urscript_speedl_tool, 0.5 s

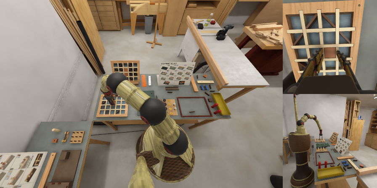R -319 989 461, 0 100 0, -2 0 100, 51. Base. Camera 1890, 0 87 50, 100 -1 0

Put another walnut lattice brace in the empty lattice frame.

speedl(in_tool([-0.032, 0.005, -0.038, 0.00, 0.00, 0.09]), a=5)
rq_move(222)
set_base([0.000, 0.000, 0.000])
